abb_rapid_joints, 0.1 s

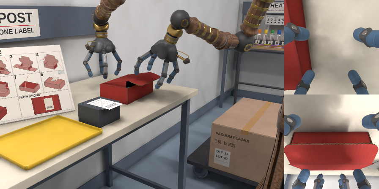R joints 52 29 -105 122 8 -98 13, 543 -17 970, 42 3 -91, 61 73 31, 145, tips 0 -83 179, 82 0 179, 0 82 179, -83 0 179. L joints 1 70 -90 38 78 -75 -94, 836 -4 951, -2 0 -100, 68 74 -1, 110, tips 0 65 179, 65 0 179, 1 -65 179, -64 0 179. Torso joints 532. Base. Camera -102 1083 1264, 52 -80 -29, -84 -54 0
T_ROB_R: MoveAbsJ [52.1,29.3,-104.9,121.9,7.8,-98.0,13.3], vmax, fine, tool0;
T_ROB_R: g_MoveTo 145.3;
T_ROB_R: Set_thumb [0.0,-82.7,179.2];
T_ROB_R: Set_index [81.9,0.5,179.0];
T_ROB_R: Set_middle [-0.1,82.3,179.1];
T_ROB_R: Set_ring [-82.5,-0.1,179.4];
T_ROB_L: MoveAbsJ [1.3,70.1,-90.1,37.8,78.1,-75.2,-94.3], vmax, fine, tool0;
T_ROB_L: g_MoveTo 110.2;
T_ROB_L: Set_thumb [0.0,64.7,178.9];
T_ROB_L: Set_index [65.2,-0.5,179.0];
T_ROB_L: Set_middle [0.6,-65.1,179.4];
T_ROB_L: Set_ring [-64.2,-0.1,179.1];
Set_torso [532.2];
Set_base [0.0,0.0,0.0];

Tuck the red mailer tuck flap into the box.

T_ROB_R: MoveAbsJ [52.1,29.3,-105.0,121.9,7.7,-97.9,13.3], vmax, fine, tool0;
T_ROB_R: g_MoveTo 145.8;
T_ROB_R: Set_thumb [0.0,-82.9,179.2];
T_ROB_R: Set_index [82.3,0.4,179.0];
T_ROB_R: Set_middle [-0.1,82.4,178.9];
T_ROB_R: Set_ring [-82.9,-0.1,179.4];
T_ROB_L: MoveAbsJ [-0.3,69.3,-89.7,34.6,77.8,-73.8,-95.8], vmax, fine, tool0;
T_ROB_L: Set_index [65.6,-0.4,178.8];
T_ROB_L: Set_middle [0.5,-65.2,179.6];
T_ROB_L: Set_ring [-64.3,-0.1,179.1];
Set_base [0.2,0.0,0.0];
